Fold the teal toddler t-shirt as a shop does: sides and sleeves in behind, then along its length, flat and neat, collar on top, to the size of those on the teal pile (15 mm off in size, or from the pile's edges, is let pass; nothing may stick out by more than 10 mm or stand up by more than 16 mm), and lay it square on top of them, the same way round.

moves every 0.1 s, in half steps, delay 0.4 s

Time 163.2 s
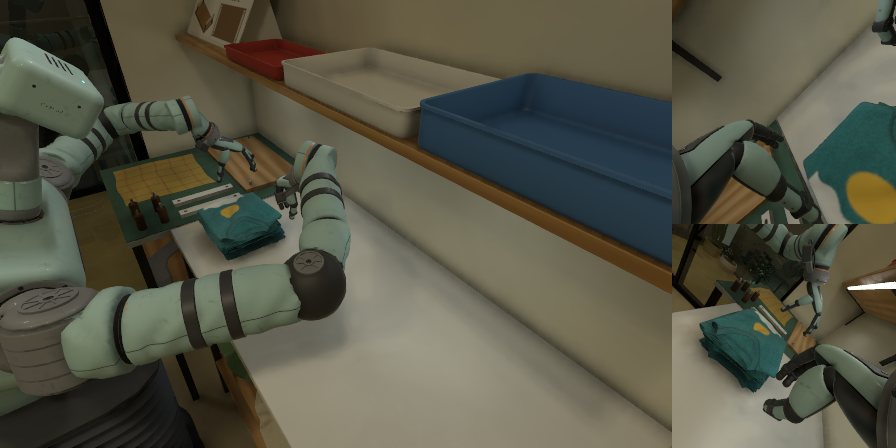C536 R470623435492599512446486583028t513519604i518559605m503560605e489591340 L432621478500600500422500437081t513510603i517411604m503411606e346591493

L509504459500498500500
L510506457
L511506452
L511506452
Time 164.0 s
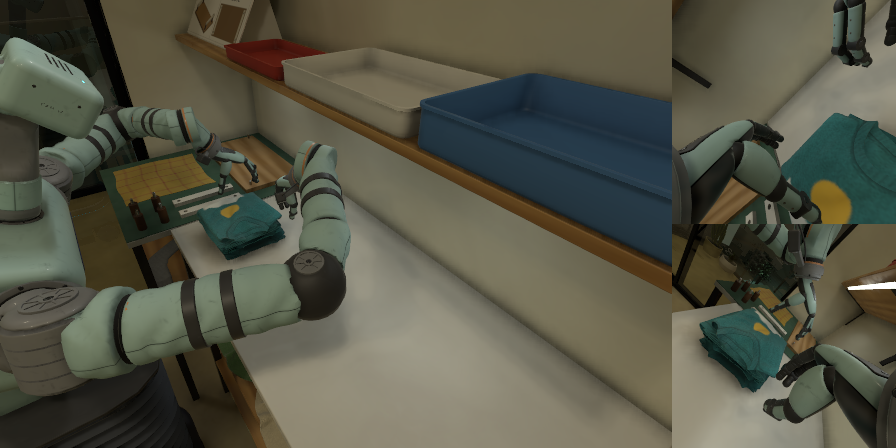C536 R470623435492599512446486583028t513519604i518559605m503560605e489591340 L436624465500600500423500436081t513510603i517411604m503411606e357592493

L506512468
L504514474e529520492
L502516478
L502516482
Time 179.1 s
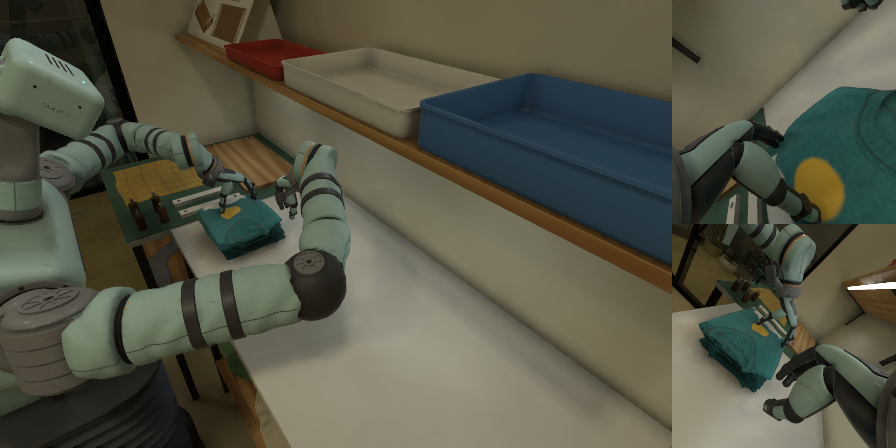C536 R470623435492599512446486583028t513519604i518559605m503560605e489591340 L432639468500600500429500429081t513510603i518411604m503411606e353600493

hold
hold
Li499500500
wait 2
Li500501500
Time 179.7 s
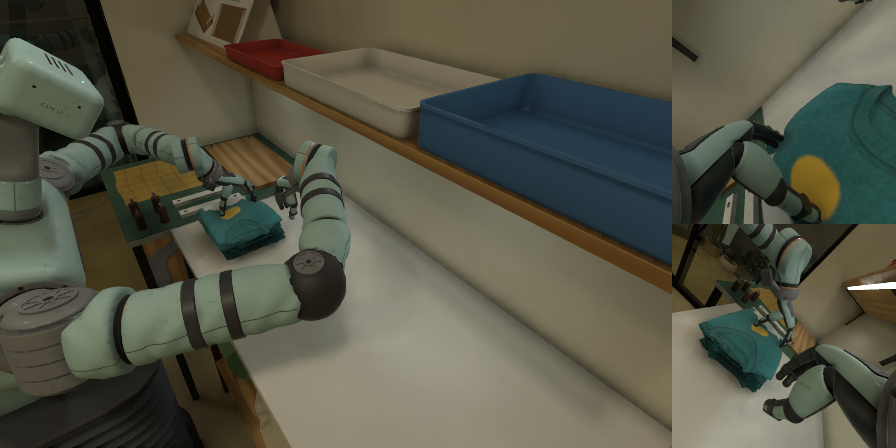C536 R470623435492599512446486583028t513519604i518559605m503560605e489591340 L432640468500600500429500429081t513510603i517411604m503410605e353602493

Li501502500m501501500
Lt500501499i501503500
Li501503501
Lt500500499i500504501
Lt500500501i500505502
Li500506502
Li500506502
Li500506501
hold
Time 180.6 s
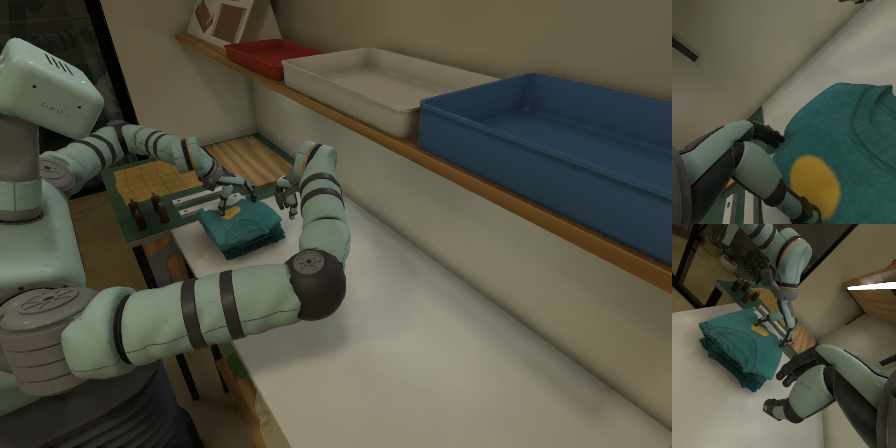C536 R470623435492599512446486583028t513519604i518559605m503560605e489591340 L432640468500600500429500429081t513511602i518414604m504410605e353602493

Li500504501
hold
Li499504501
L498500499
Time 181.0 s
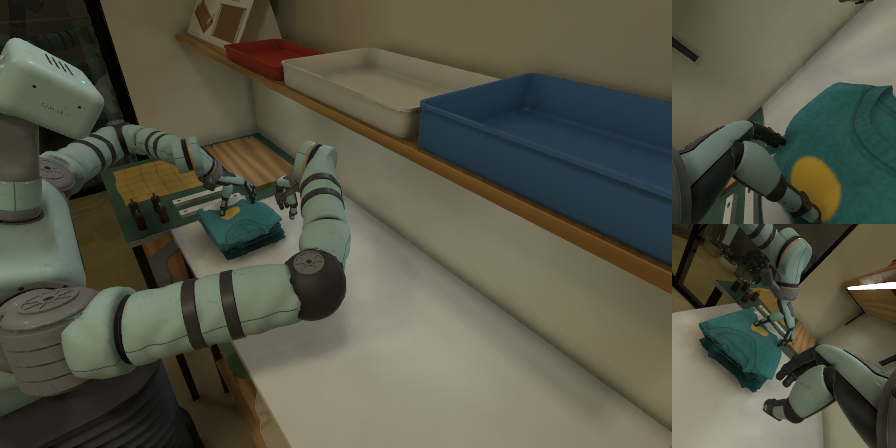C536 R470623435492599512446486583028t513519604i518559605m503560605e489591340 L432640468501600500429500429081t513511603i518419606m504411605e353602493

L498504499i500503500m500499500
Li500502500
hold
L499496497
L499490497
L499486497m499500500
L498480496499498502500
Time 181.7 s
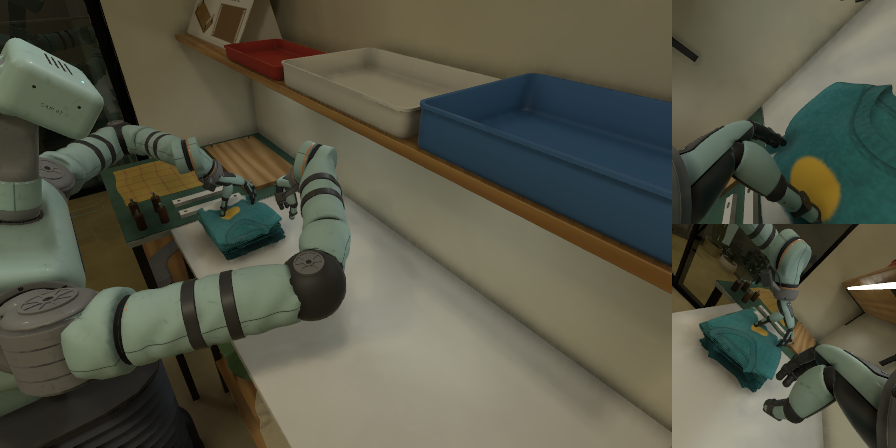C536 R470623435492599512446486583028t513519604i518559605m503560605e489591340 L432641468501600500429501429081t513511603i517419606m504410605e353602493

L499478497
L500478496500498500500i500494499
L501482494i501490498m501500500
L504488493500498500500
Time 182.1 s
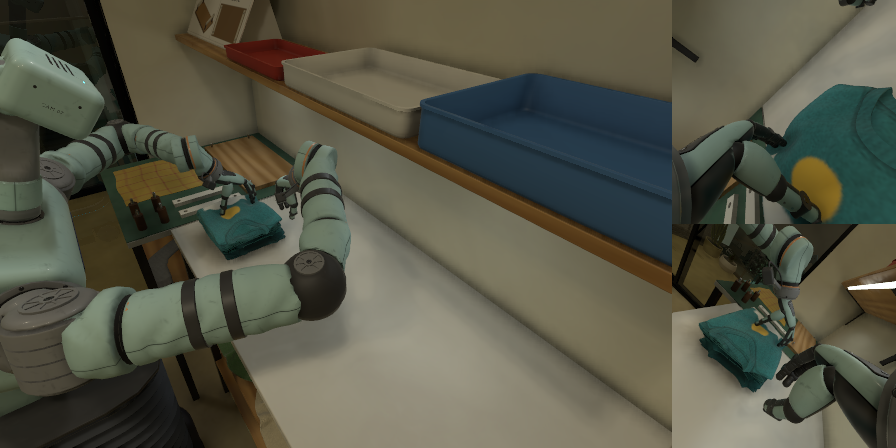C536 R470623435492599512446486583028t513519604i518559605m503560605e489591340 L432639468500600500429500429081t513511603i517421606m503410605e353600493

L509492485500496500500i500495499
L515494476500494500500
L521494470502492501500
L523496467502492501500
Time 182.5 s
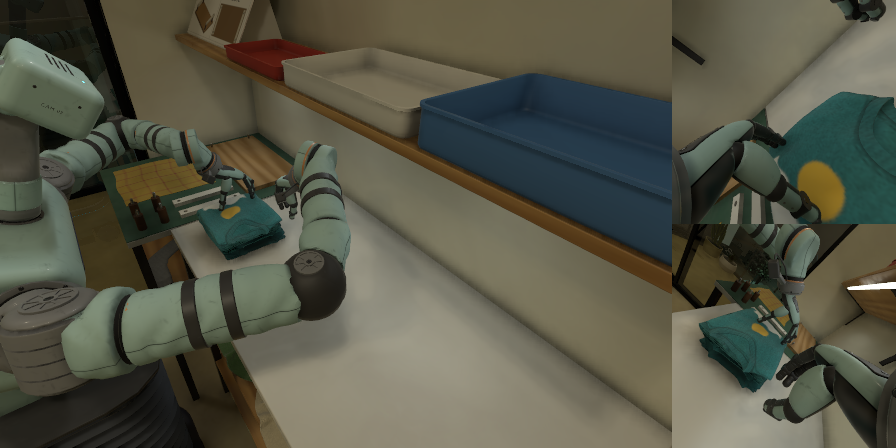C536 R470623435492599512446486583028t513519604i518559605m503560605e489591340 L433635467500600500430500428081t513511603i518414605m503410605e355598493

L518496471501494498500
L511496479
L507500485
L504506490
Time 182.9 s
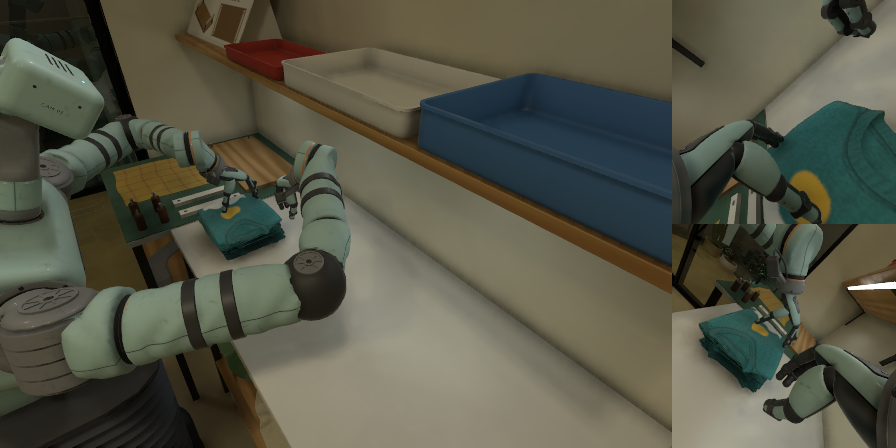C536 R470623435492599512446486583028t513519604i518559605m503560605e489591340 L436635463499600500433500425081t513511603i517411604m504410605e362598492

L501512494
L500514496
L499514494
L498514496500498500500
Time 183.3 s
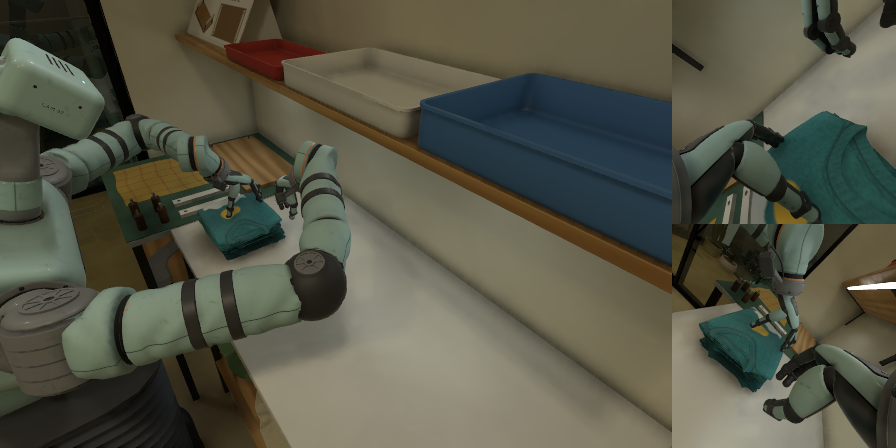C536 R470623435492599512446486583028t513519604i518559605m503560605e489591340 L439635458500600500435500424081t513511603i517412605m504410605e369597490

L499512497
L499510497
hold
hold
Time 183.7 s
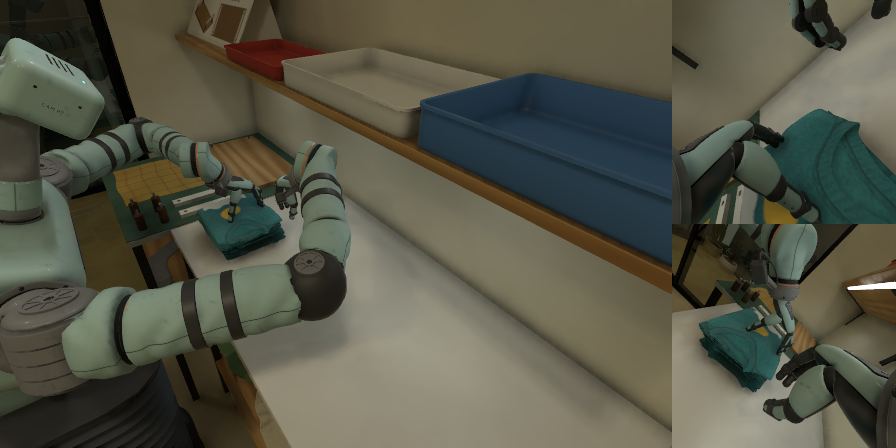C536 R470623435492599512446486583028t513519604i518559605m503560605e489591340 L440639458500600500436500424081t513511603i517412605m504410605e369600490

Li501499500
Lm499501501
Li501499500
hold
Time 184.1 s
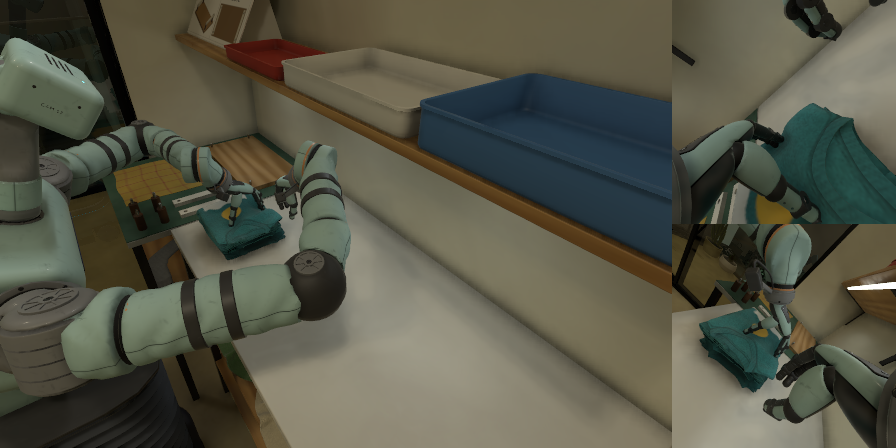C536 R470623435492599512446486583028t513519604i518559605m503560605e489591340 L440641458500600500436500423081t513511603i518411604m504410605e370601490

hold
L498498499i500499500
L498494499m500501500
L498488499
L497484498
L498480496e503500499
L499478497i500501500
L498476499
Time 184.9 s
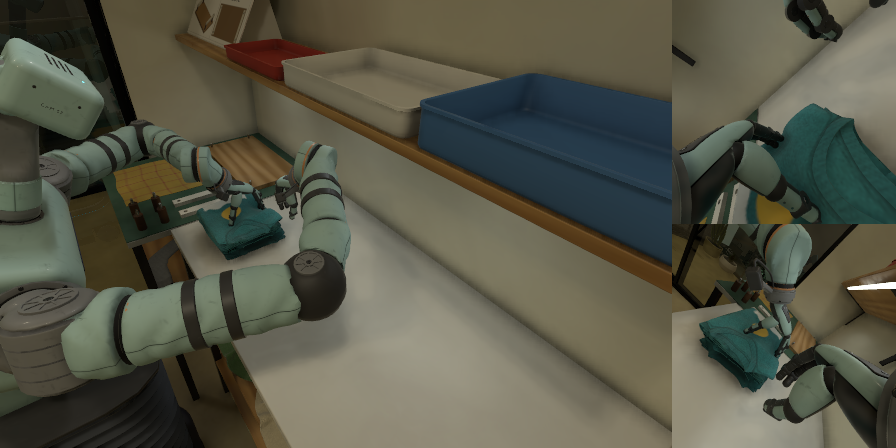C536 R470623435492599512446486583028t513519604i518559605m503560605e489591340 L440640458500600500436500423081t513511603i518410604m503410606e370600490

L497474498m500499500
L496474500500502500500
L493472500
L489470503500504500500
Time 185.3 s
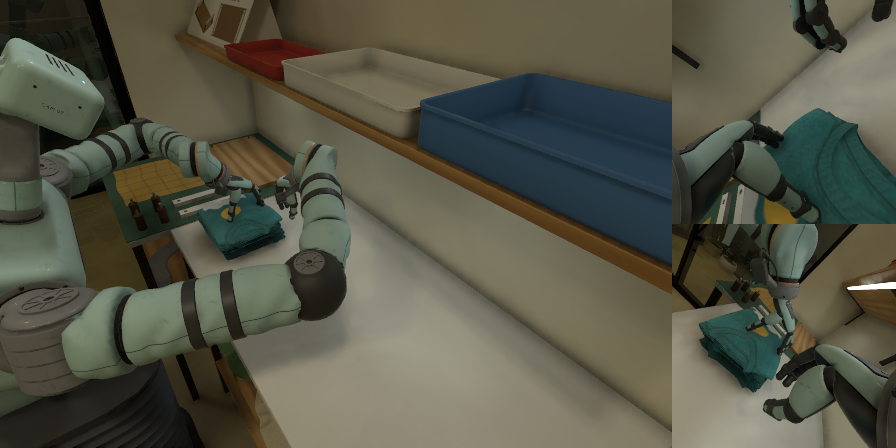C536 R470623435492599512446486583028t513519604i518559605m503560605e489591340 L440637458500600500436500423081t513511603i518411604m503411606e370598490

L484470507500506500500
L478470510500506500500
L475470510500508500500
L473470514500510500500
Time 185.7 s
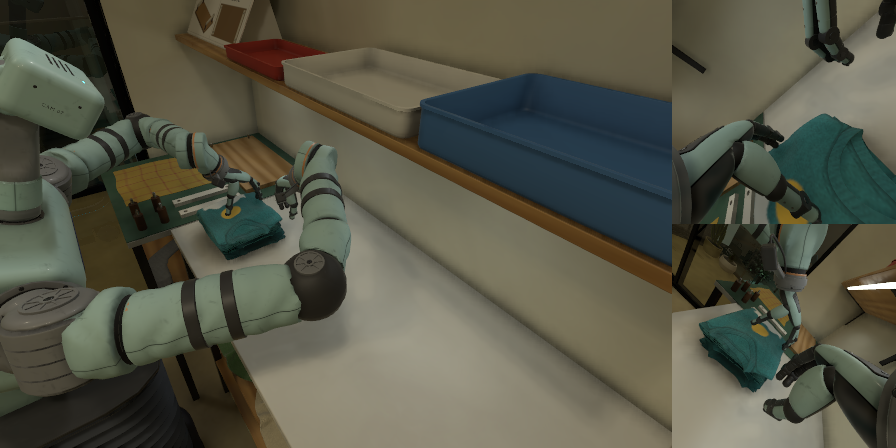C536 R470623435492599512446486583028t513519604i518559605m503560605e489591340 L439631458500600500435500424081t513511603i518411604m503410606e368594491

L470472514499512502500
L469472516500512500500
L469474516500512500500
L470476514500512500500
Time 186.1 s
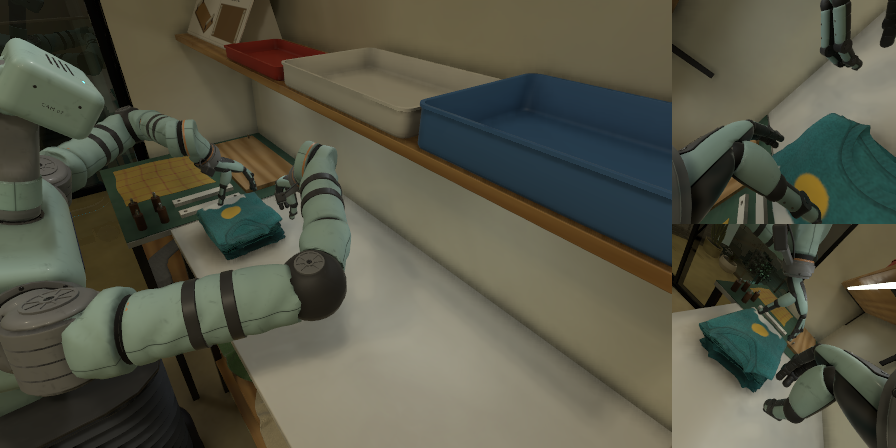C536 R470623435492599512446486583028t513519604i518559605m503560605e489591340 L435626460500600500432500427081t513511603i518411604m503410606e362592492

L473478514500510500500
L477480511502508501500
L481484507502508501500e477502500
L489488503
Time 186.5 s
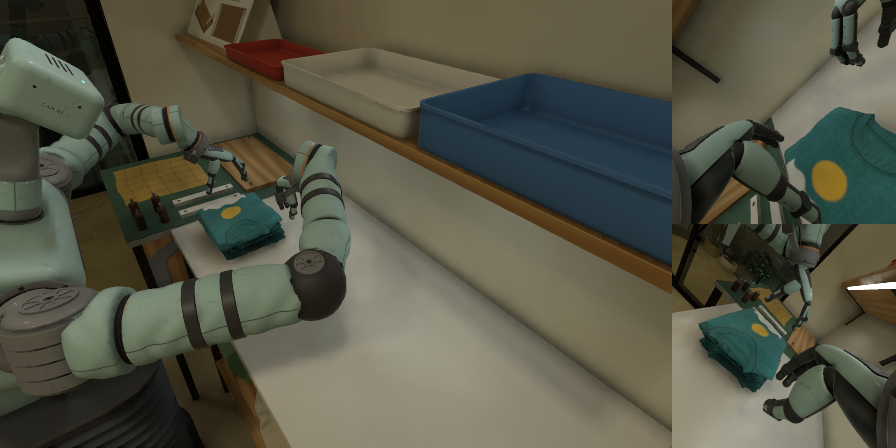C536 R470623435492599512446486583028t513519604i518559605m503560605e489591340 L427620464500600500424500435081t513511603i518411604m503410606e348589493

hold
hold
hold
L494494506
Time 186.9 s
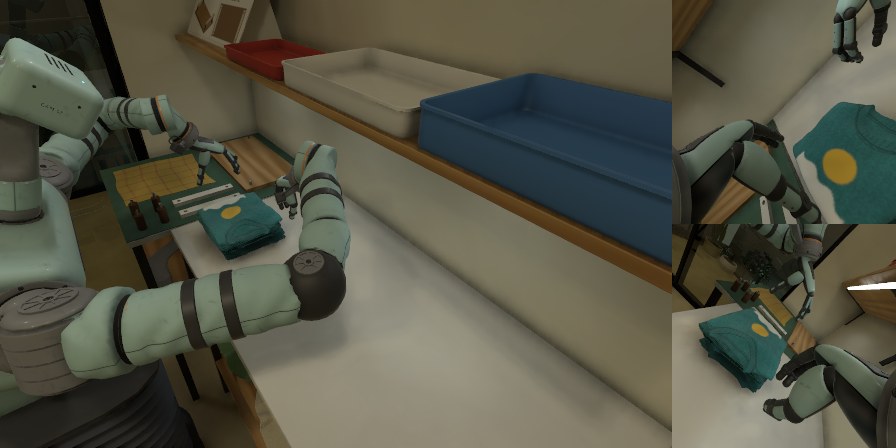C536 R470623435492599512446486583028t513519604i518559605m503560605e489591340 L423617467500600500420500440081t513511603i518411604m503410606e342588493

L488492512
L485490517
L483488520
L479486522
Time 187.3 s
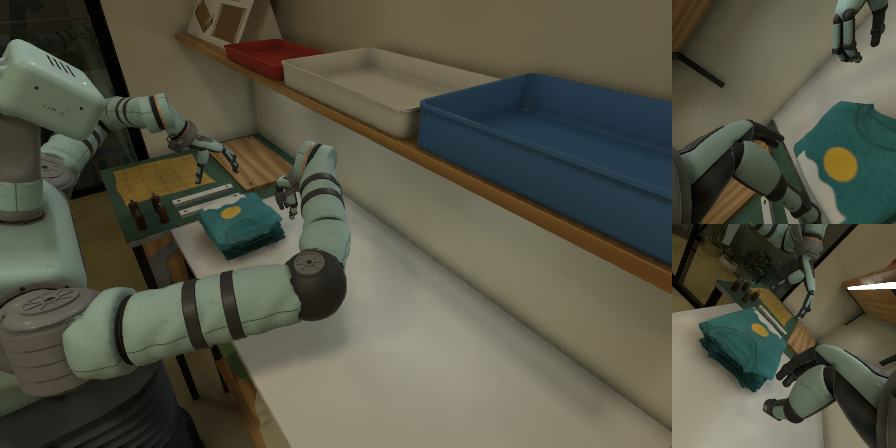C536 R470623435492599512446486583028t513519604i518559605m503560605e489591340 L423616467500600500420500440081t513511603i518411604m503410606e342587493

L478484524
L479484522
L480486521
L484488518
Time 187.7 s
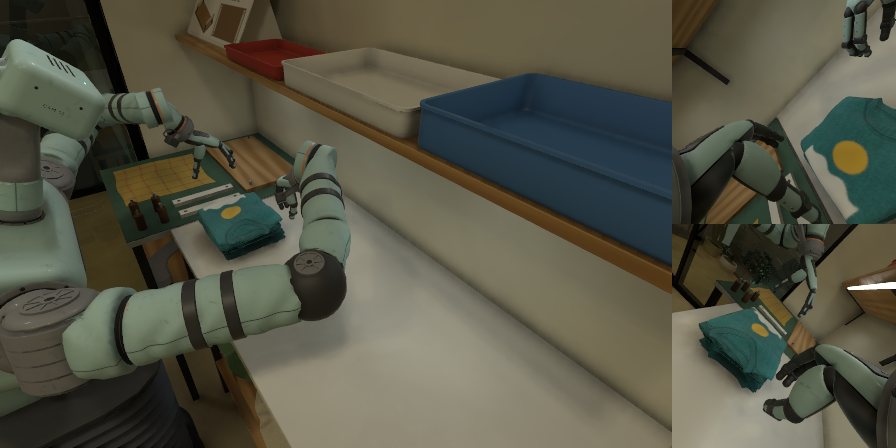C536 R470623435492599512446486583028t513519604i518559605m503560605e489591340 L419614472500600500420500440081t513511603i518411604m503410606e334585491

L487490513
L494492506500500500500
L497496501
hold
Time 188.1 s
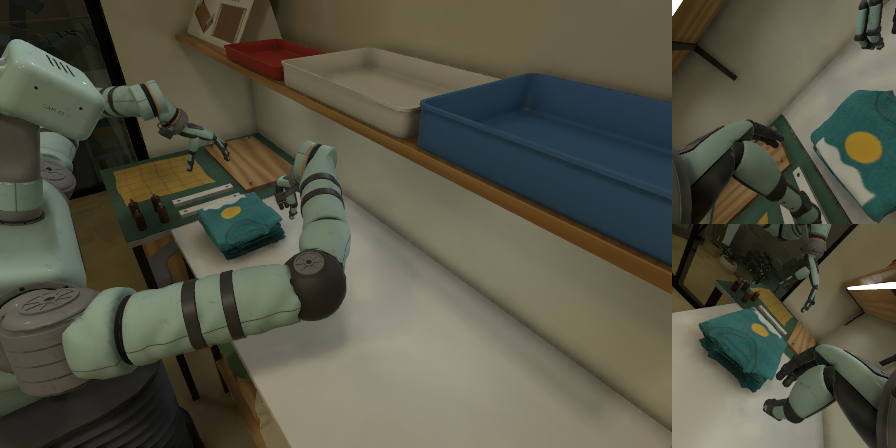C536 R470623435492599512446486583028t513519604i518559605m503560605e489591340 L415612477500600500420500440081t513511603i518411604m503410606e328582489

hold
L505504496
L511512493
L514520492500498500500
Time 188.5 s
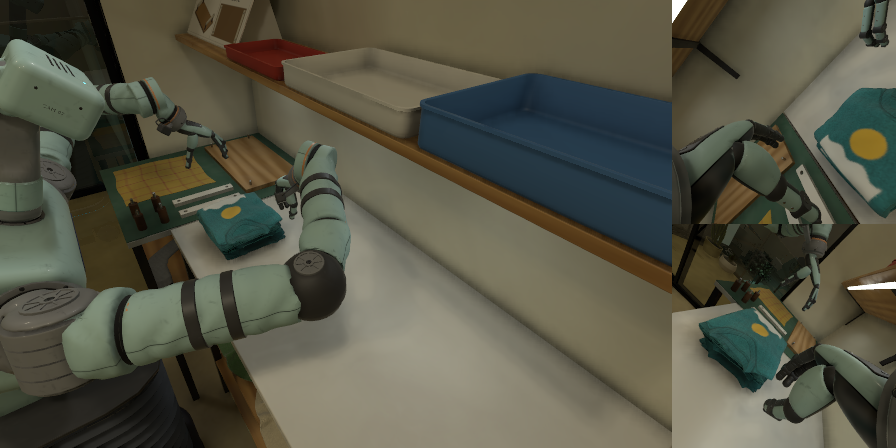C536 R470623435492599512446486583028t513519604i518559605m503560605e489591340 L414611478500600500420500440081t513511603i518411604m503410606e325580487

L517522492
L521524489500498500500
L521528489
L521530489500498500500
